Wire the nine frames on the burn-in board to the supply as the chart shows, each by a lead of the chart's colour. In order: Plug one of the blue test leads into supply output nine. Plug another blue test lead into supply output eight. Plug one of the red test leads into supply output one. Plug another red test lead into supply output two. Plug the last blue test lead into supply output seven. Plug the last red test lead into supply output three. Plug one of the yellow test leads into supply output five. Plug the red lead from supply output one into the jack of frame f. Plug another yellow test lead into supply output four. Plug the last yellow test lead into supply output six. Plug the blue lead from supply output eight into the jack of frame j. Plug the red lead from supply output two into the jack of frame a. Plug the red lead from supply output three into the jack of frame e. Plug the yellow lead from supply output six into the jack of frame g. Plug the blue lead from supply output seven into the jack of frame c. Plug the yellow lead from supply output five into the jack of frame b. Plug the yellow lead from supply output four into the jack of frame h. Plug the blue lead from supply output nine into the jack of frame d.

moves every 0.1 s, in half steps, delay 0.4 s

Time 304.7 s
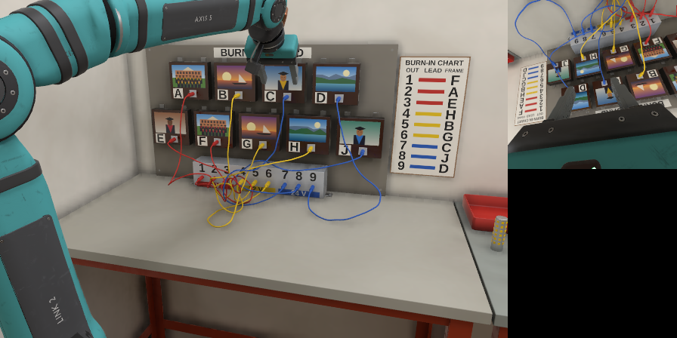C518 R515530509521571568404500529066

hold
hold
hold
hold
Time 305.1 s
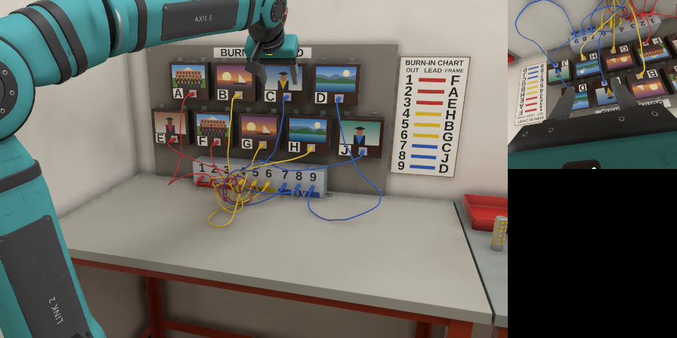C518 R515530509521571568404500529066

hold
hold
hold
hold
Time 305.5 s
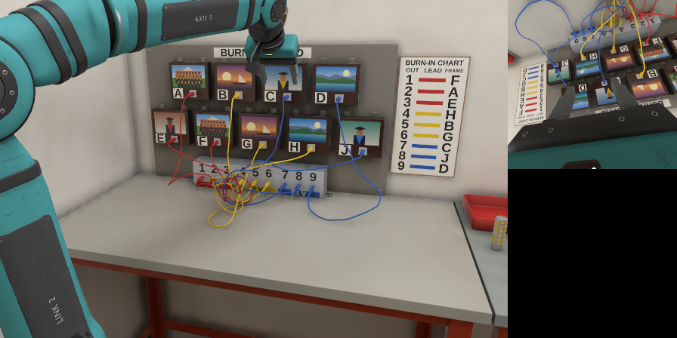C518 R515530509521571568404500529066

done
